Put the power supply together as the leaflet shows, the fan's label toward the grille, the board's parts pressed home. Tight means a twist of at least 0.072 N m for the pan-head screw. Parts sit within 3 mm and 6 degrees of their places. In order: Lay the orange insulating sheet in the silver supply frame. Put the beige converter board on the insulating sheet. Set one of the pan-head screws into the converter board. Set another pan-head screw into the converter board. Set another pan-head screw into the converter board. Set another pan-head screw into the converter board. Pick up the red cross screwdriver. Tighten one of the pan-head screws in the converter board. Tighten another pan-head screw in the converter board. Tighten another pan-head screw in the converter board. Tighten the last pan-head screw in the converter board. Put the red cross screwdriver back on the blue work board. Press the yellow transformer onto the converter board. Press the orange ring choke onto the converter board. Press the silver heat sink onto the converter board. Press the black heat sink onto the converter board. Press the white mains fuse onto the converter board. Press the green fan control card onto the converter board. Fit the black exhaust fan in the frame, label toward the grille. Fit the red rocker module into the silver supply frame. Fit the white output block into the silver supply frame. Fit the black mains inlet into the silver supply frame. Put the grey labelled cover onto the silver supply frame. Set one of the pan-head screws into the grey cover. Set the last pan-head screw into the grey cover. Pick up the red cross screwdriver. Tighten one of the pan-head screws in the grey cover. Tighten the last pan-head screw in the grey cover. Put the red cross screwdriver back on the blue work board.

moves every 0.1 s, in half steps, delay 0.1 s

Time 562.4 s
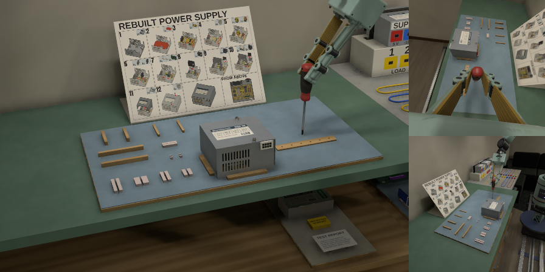C528 R568657631448584486475501597031e675498596

R488512491506504474500
R499518494510498469500
R506520499512494465500
R502518503511496464500
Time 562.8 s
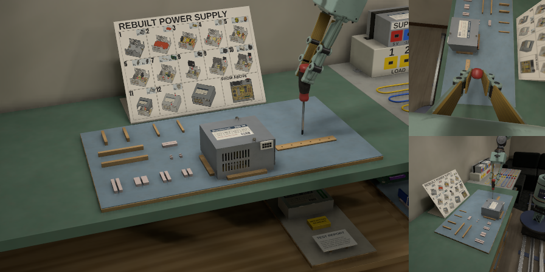C528 R567657630467594491475500597031e669500592

R496516500510498465500
R495518498511500466500
R496518498510500469500
R497518499507500475500
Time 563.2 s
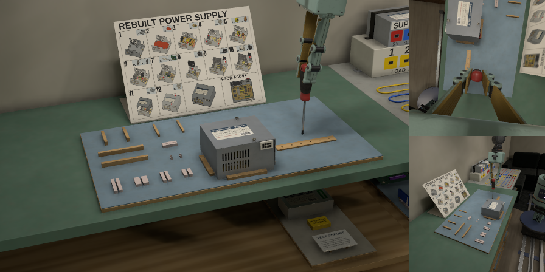C528 R566657630490599497474500596031e659505589

R498518501505500484500
R500516500504500491500
hold
hold
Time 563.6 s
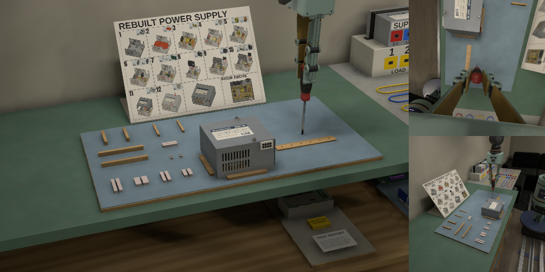C528 R566657630500600500474500596031e655508589

hold
R502516499502500499490
hold
hold
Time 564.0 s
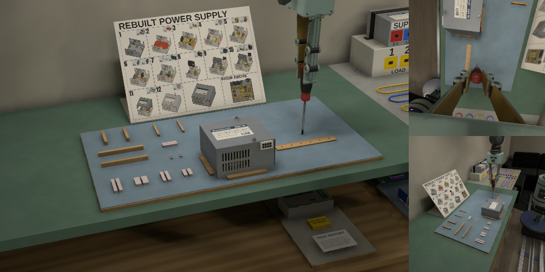C528 R566657630500600500474500596030e655507589

hold
R500516500
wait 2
R500512500
R500504500502498499500
R496490498502494499500
R493472495502486499500
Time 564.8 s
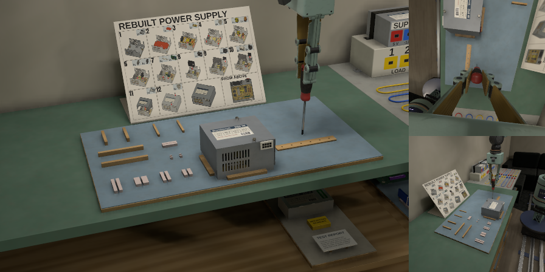C528 R566657631500600500473500596030e655507589

R482462489500466500500
R471466489500450500500
R462468485499442498500
R458468483500440500500
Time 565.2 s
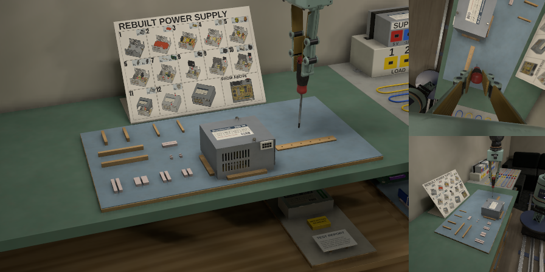C528 R561649628500600500446500584030e654507586

R455468482500440500500
R454470480498442501500
R452470481498442501500
R451470479499440503500
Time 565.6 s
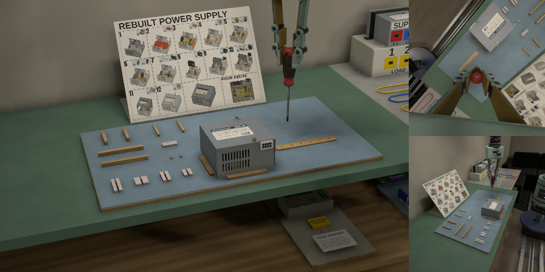C528 R551642624501600500414501551030e649510584

R451470479499442503500
R451474479500442500500
R451474479500440500500
R451476479499440503500
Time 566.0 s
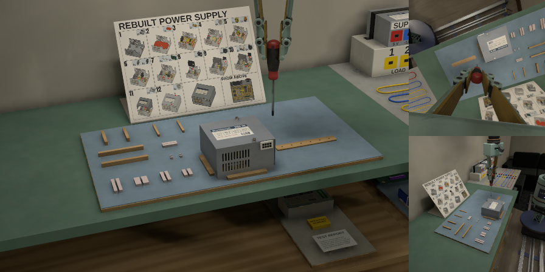C528 R540636619501600500400501508030e644514582

R452478481499442503500
R452482481498442501500
R454486480498442501500
R458490483499442503500
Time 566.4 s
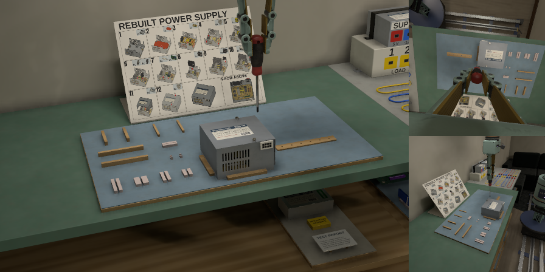C528 R530631615501600500407501463030e637519580

R464498486499444503500
R470504487501448502500
R479508491501462502500
R487506494498476501500
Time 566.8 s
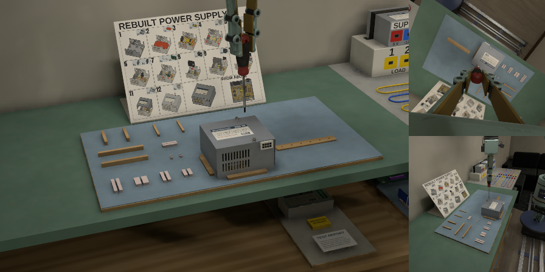C528 R522631612501600501430501429030e633523579

R495502498498488501500
hold
hold
hold
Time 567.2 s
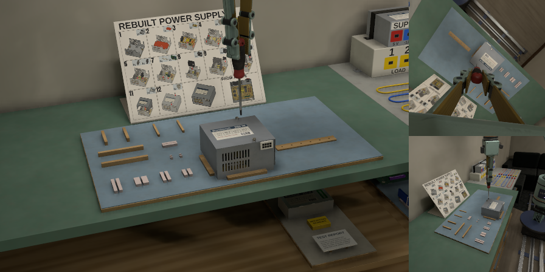C528 R521632611501600500435500424030e632523579

hold
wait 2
R496504500504504502500
R492508502506506506500
R495508503506504506500
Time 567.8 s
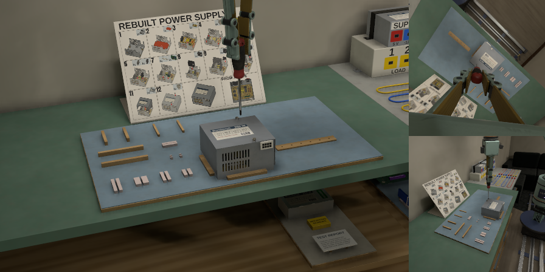C528 R521632611499600501434501425030e632523579

R499508503
R500510500
R498512501500506500500
R497508499499534498500
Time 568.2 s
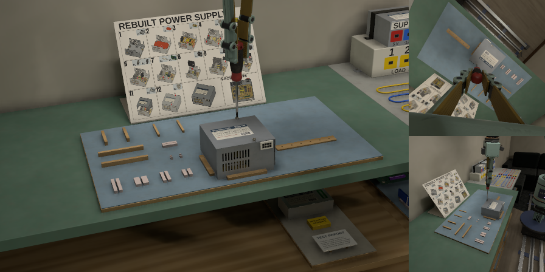C528 R520634612497600504432501426030e633522578

R497508499499562498500
R497508499500568500500
R500508500498552501500
R500508500498534501500
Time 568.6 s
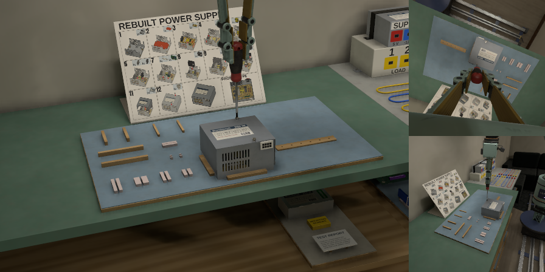C528 R520634612499600505408501460030e631524578

R498508501498526501500
R500508500500526500500
R498508501497528499500
R498508501497528499500
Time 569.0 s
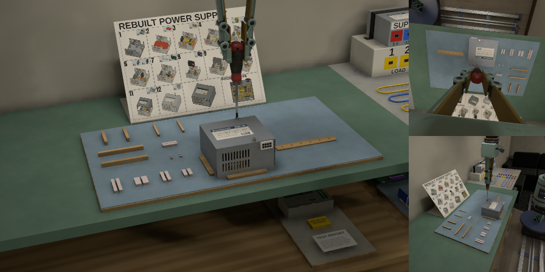C528 R520634612500600505402501480030e631524578

R500508500498526501500
R499508498500536500500
R498508501498558501500
R497508502497576499500
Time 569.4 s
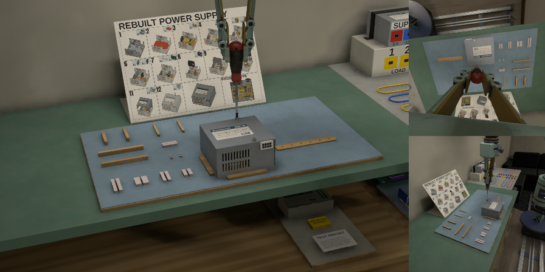C528 R519634612501600505400501506030e629526578

R499508503498580501500
R498508501498582501500
R499508503498582501500
R498508504498582501500
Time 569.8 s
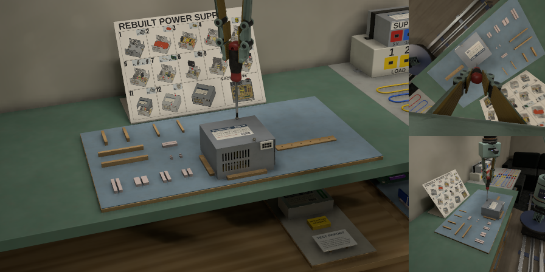C528 R519635612503600503422501563030e628528579

R499506503498582501500
R499506503500584500500
R499506503500584500500
R501506502501580502500
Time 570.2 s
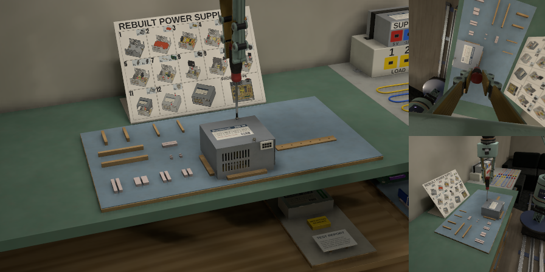C528 R519635613504600500474501597030e627529581

R501506502501560502500
R500506500500540500500
R498506501500530500500
R500506500500528500500
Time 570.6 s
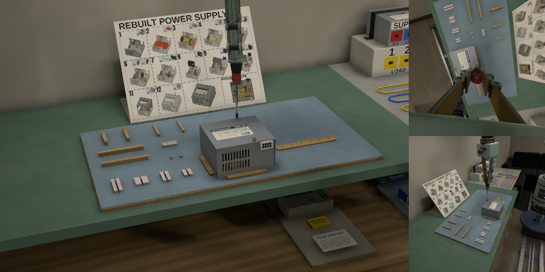C528 R519635613504600498515501599030e627529582

R500506500501528502500
R500506500500528500500
R501506502500528500500
R501506502500534500500
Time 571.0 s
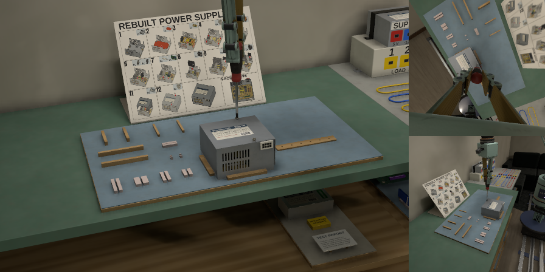C528 R519635613504600498535501594030e627529582

R501506502501554502500
R501506502500574500500
R501506502500582500500
R503506501500582500500
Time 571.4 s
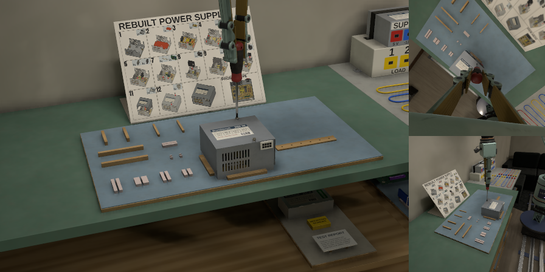C528 R519635614502600497573501568030e628528583

R503506501501582502500
R503506501500580500500
R503506501500580500500
R503506501500580500500
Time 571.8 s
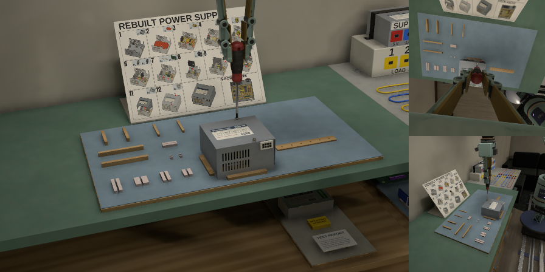C528 R520635614500600496599501514030e631525582

R502506499500580500500
R502506499500578500500
R502506499500578500500
R502506499500580500500
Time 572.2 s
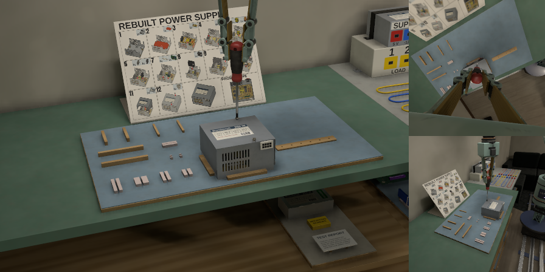C528 R521635613497600497589501455030e633523582

R499506498500580500500
R501506497500578500500
R501506497500578500500
R499504498500570500500
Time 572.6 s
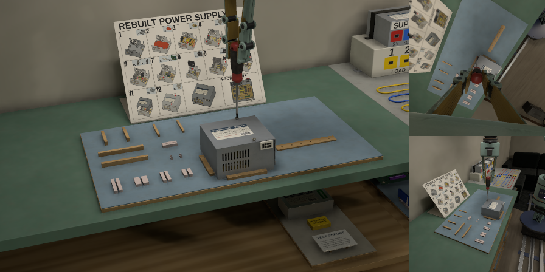C528 R521635613496600499548501412030e634522580

R499496498500540500500
R500490500500502500500
R501490502500462500500
R499496503500434500500
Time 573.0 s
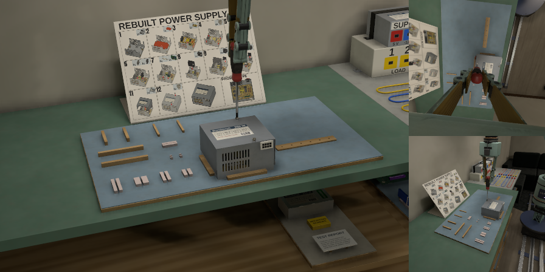C528 R521633613496600500531501405030e634521580

R499500503500424500500
R499500503500424500500
R499498503500424500500
R499500503499422498500
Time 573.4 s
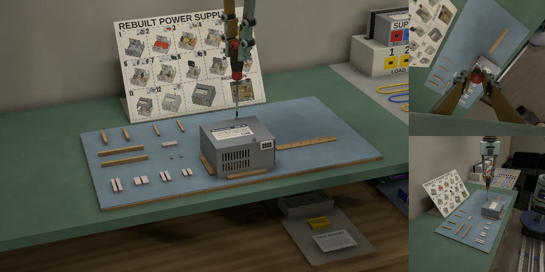C528 R521633613496600498578502437030e633523581

R499500503499422498500
R498500504500422500500
R497498502500422500500
R497500499500422500500
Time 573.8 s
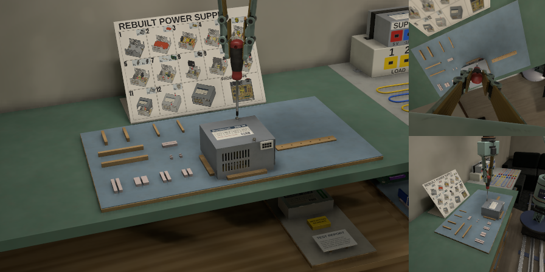C528 R520633614499600496600501493030e631525582

R497502499500420500500
R498500501500420500500
R497498502500420500500
R497500499500420500500
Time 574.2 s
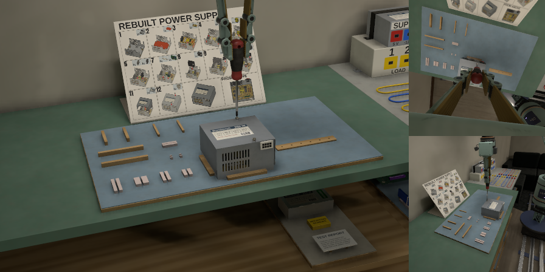C528 R520633614501600496586501551030e629527583

R496500498500418500500
R496500498502418499500
R499500498502420499500
R499502498500418500500
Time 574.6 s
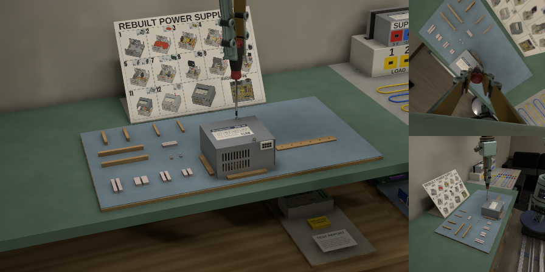C528 R519633613503600498539501592030e628529582

R499500498500418500500
R498500497500418500500
R500498496500418500500
R500498496500420500500
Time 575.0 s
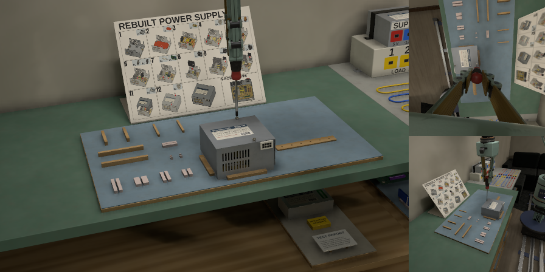C528 R519633613504600500477501597030e627529581

R501500497500420500500
R501500497500418500500
R501500497500418500500
R501498497500418500500
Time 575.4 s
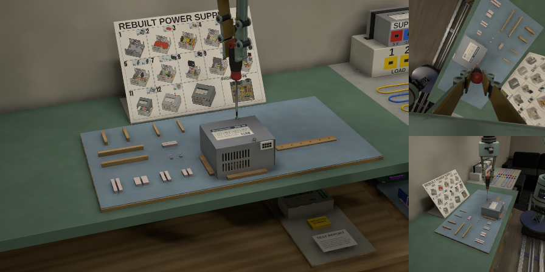C528 R519633612503600502424501565030e628527579

R502498499500420500500
R503498498500420500500
R503500498501420502500
R502500499500426500500
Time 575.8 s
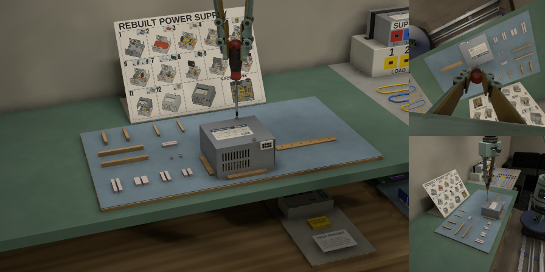C528 R519633612501600504400501509030e630525578

R503506501500452500500
R501516502
R500512500500498500500
hold
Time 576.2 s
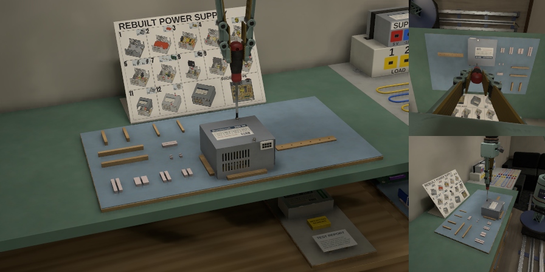C528 R520635612500600504402501480030e631524578

R500506500
hold
R500506500500504500500
R498506501500530500500
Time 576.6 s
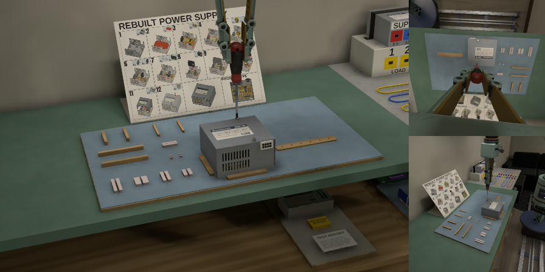C528 R520635612500600504402501480030e631524578

R497506502500562500500
R497506502500578500500
R496506500500582500500
R496506500500582500500
